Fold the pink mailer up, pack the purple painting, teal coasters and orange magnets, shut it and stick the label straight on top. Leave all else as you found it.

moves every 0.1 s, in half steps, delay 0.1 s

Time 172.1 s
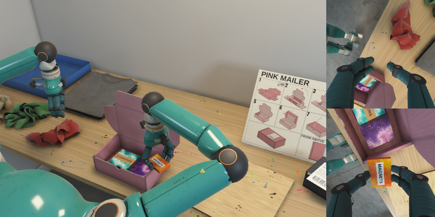C535 R488708473501600500574500568042t500470645i512529647m488529647e539660415 L401686518500600500500500600029t500523645i512477647m488477647e333658514

R429506572499456502500
R444504558501464502500
R472502530502480501500
R494500507
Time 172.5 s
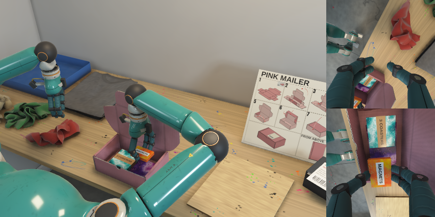C535 R474709486500600499551500586042t500470645i512529647m488529647e529662435 L401686518500600500500500600029t500523645i512477647m488477647e333658514

hold
hold
R503524505e502504499
R506548510500502500500
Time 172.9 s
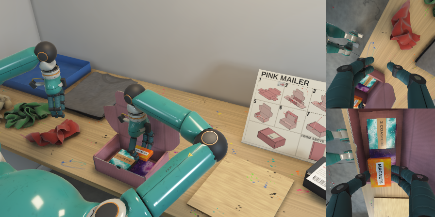C535 R475711487500600500551500586042t500470645i512529647m488529647e529662435 L401686517500600500500500600029t500523645i512477647m488477647e333658514

R506558508
R503556503
R500552500
R500546500
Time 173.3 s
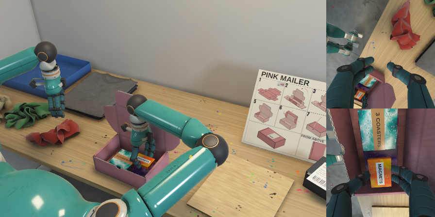C535 R476722488500600500551500586042t500470645i512529647m488529647e530667436 L401686518500600500500500600029t500523645i512477647m488477647e333658514

R500538500
R500530500
R500522500
R500516500
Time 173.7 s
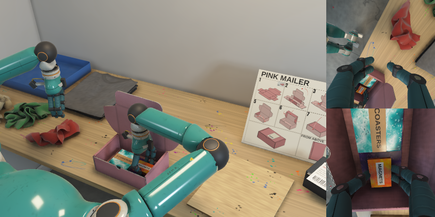C535 R476730488500600500551500586042t500470645i512529647m488529647e531671436 L401686518500600500500500600029t500523645i512477647m488477647e333658514

R500508500
R500504500t500519494i500486497
hold
hold
R500500500500500500500
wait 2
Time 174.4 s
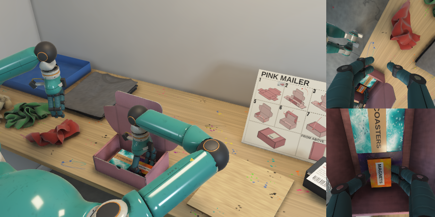C535 R476731488500600501551499586042t500469645i512529646m488529646e531672436 L401686517500600500500500600029t500523645i512477647m488477647e333658514

hold
Rt500512497i500491498m500489497
Rt500502500i500498500m500498500
Rt500499500i500501500m500501500
Rt500498500i500503500m500503500
Rt500497500i500504500m500504500
Rt500497500i500504500m500504500
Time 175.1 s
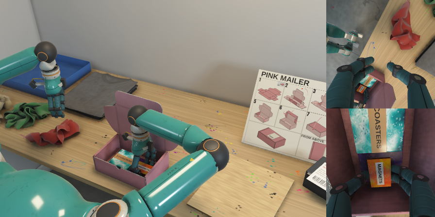C535 R475731488500600500551499586047t500466646i512530647m488531647e531672436 L401686517500600500500500600029t500523645i512477647m488477647e333658514

Ri500504500
Rt500499500i500504500
R500496500
R500488500
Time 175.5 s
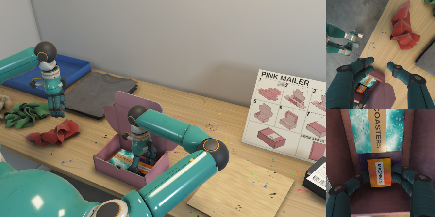C535 R476731488500600500551499586053t500464646i512534646m488534647e531672436 L401686518500600500500500600029t500523645i512477647m488477647e333658514

R500474500m500501500
R500458500
R500444500i500499500
R502432501
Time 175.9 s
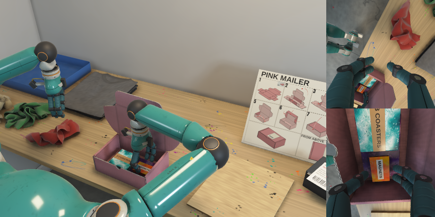C535 R475724488500600500551499586053t500464646i512535646m488534647e531670436 L401686518500600500500500600029t500523645i512477647m488477647e333658514

R505432495498486501500
R512440485498450501500
R521448475500420500500e513486474
R526450472500408500500e514484471
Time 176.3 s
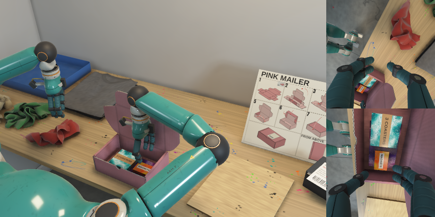C535 R478709485500600500521500598053t500464646i512535646m488535647e531664433 L401686518500600500500500600029t500523645i512477647m488477647e333657514

R526450472500406500500
R524452471498406499500e511488474
R526454474498406499500e508476471
R528452480498406499500e504466468
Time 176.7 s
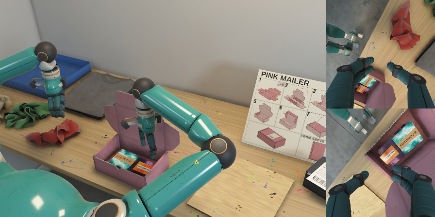C535 R483700479500600500461500592053t500464646i512535646m488535647e534662428 L401686518500600500500500600029t500523645i512477647m488477647e333658514

R532454490498408499500e503470472
R535456499499406502500e500472477
R532464504499420502500e499476481
R518482503500456500500e499486489
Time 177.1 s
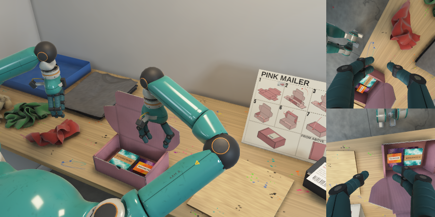C535 R490690478499600500412499547053t500464646i512535646m488535647e534655422 L401686518500600500500500600029t500523645i512477647m488477647e333657514

hold
hold
hold
B497500498
B486500492
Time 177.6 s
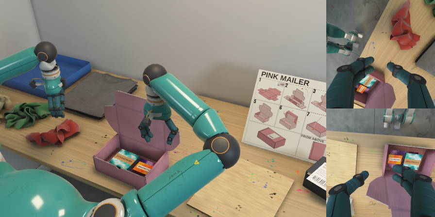C535 R491688478500600500407500536053t500464646i512535646m488535647e534654420 L401686518500600500500500600029t500523645i512477647m488477647e333657514

B473500485
B465500481
B468500483
B482500490
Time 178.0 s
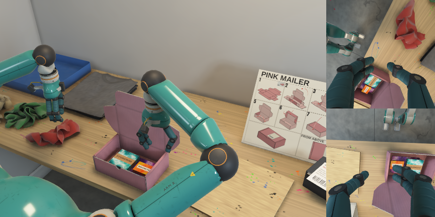C535 R489688463500600500409500540053t500464646i512535646m488535647e529654402 L401686507500600500504500600029t500523645i512477647m488477647e333657506

hold
hold
hold
hold
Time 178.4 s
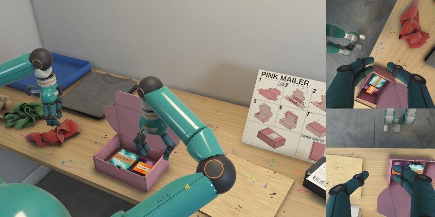C535 R489689461500600500409500541053t500464646i512535646m488535647e529654401 L401686506500600500505500600029t500523645i512477647m488477647e333658505

hold
hold
hold
hold
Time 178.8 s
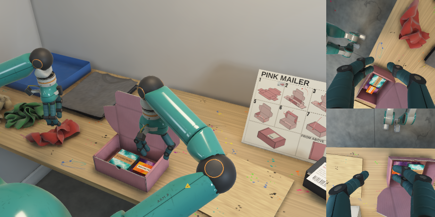C535 R489688461500600500409500541053t500464646i512535646m488535647e529654401 L401686505500600500505500600029t500523645i512477647m488477647e333657505

hold
R515492531500460500500t500507500i500493500m500493500 L539496525500514500500e536484505
R531484564500420500500t500506500i500495500m500495500 L578490549500526500500e570468508
R539484579499404502500t500506499 L596488560500532500500e587462506
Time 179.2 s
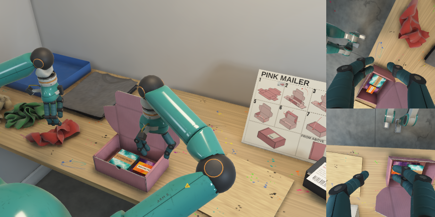C535 R490687463500600500405500531051t500465646i512534647m488534647e528654402 L404685507500600500509500600029t500523645i512477647m488477647e336656506

R538484576499404502500t500503500i500497500m500497500 L596490560500532500500e592474505
R537482574500404500500t500505500i500495500m500495500 L592488557502532499500e597476501
R537482574501404498500m500495500 L592488557502532499500e600482495
R535484571502406501500t500505500i500495500m500495500 L591488557502530499500e606490491
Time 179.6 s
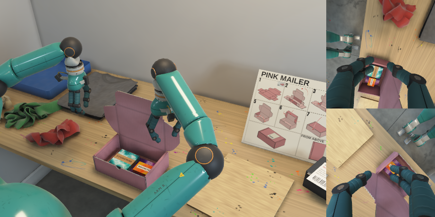C535 R498684479499600499408499461039t500472645i512528647m488528647e522656415 L424683520500600499532501595029t500523645i512477647m488477647e356650507

R534484569502410501500t500504499m500497499 L587492554502528499500e609498487
R523490545502440499500t500502500i500499500m500498500 L557494536502520499500e573500488
R508494519t500505499i500497499m500496499 L523498514
R499498502501496498500t500500501i500499500m500499500
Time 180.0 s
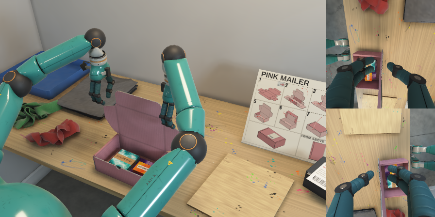C535 R505681493499600499447499415030t500477645i512524646m488524646e513655426 L441681531500600499550501586029t500523645i512477647m488477647e377649504

R500498500
L500500500500500500500
Rt500499500
L500500500
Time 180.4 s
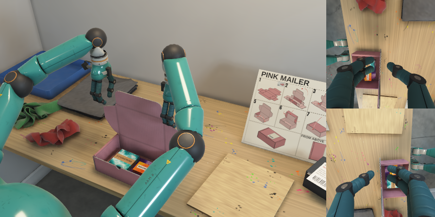C535 R505680493500600499448499415028t500477646i512523646m488522646e513655426 L441681531500600500551500586029t500523645i512477647m488477647e377649504

R498508499 L500508500
R498520499502502501500e511502490 L500520500500502500500
R500528500e514502485 L500528500
R500530500e512500487 L500530500
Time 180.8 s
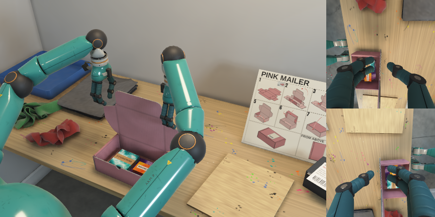C535 R505683493500600500447500415029t500477646i512523646m488522646e515655424 L441684531500600500551500586029t500523645i512477647m488477647e376651505

R500532500e510498486 L500532500
R500534500e511504490 L498534499
R500534500e510508492 L500534500
R500534500e512516495 L499534502
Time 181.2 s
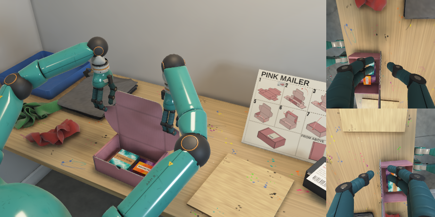C535 R505689493500600500447500415029t500477646i512523646m488522646e516655423 L441690531500600500551500586029t500523645i512477647m488477647e374653507

R501522498e509514496 L500524500501502498500
R500508500e502502499 L500508500
Re500500500 L500500500500500500500
R500498500501500498500
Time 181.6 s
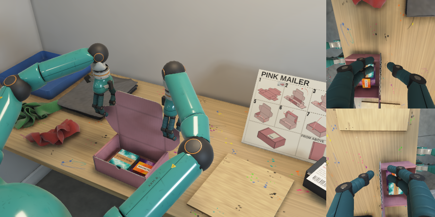C535 R505694493500600500447500415029t500477646i512523646m488522646e518657422 L441695531501600500552500585029t500523645i512477647m488477647e373655508

R500500500
hold
Rt500503500i500498500m500499501 Lt500498501i500503500m500503500
Rt500505500i500495500m500496501 Lt500496501i500506500m500505500
Rt500505500m500496500 Lt500496500m500505500
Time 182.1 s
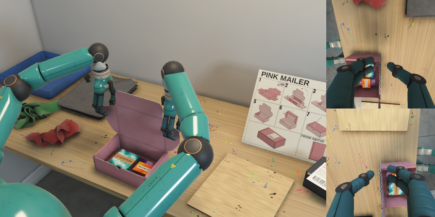C535 R505694493500600500447501415028t500477646i512523646m488522646e518657422 L441695531500600500552500585028t500523645i512478647m488478647e373655508

Rt500505500i500495500m500494500 Lt500494500i500506500m500505500
Rt500505500i500495500m500494500 Lt500494500i500506500m500505500
Rt500505500i500495500m500495500 Lt500495500i500506500m500505500
Rt500505500i500495500m500494500 Lt500494500i500506500m500505500
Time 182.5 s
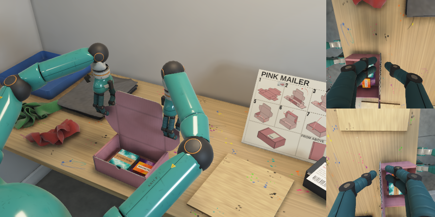C535 R505694493500600500447500415015t500484646i512516646m488516647e518657422 L441695531500600500552500585014t500516646i512486647m488484647e373655508

Rt500505500i500495500m500494500 Lt500494500i500506500m500505500
Rt500505500i500495500m500494500 Lt500494500i500506500m500505500
Rt500505500i500495500m500494500 Lt500494500i500506500m500505500
Rt500505500i500495500m500494500 Lt500497500i500502500m500506500
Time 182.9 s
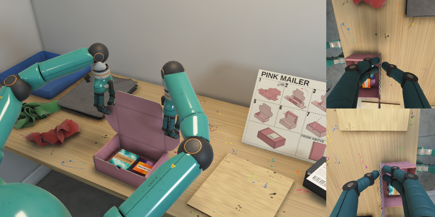C535 R505694493500600500447500415003t500490646i512511647m488510647e518657422 L441695531500600500552500585002t500510646i512491647m488490647e373655508

Rt500500499i500495500 Lt500500499i500501499m500506500
Rt500503498i500498499m500496498 Lt500490495i500510496m500506497
Rt500515492i500491495m500489494 Lt500479488i500518491m500514492
Rt500526486i500484491m500482490 Lt500470481i500524487m500520488
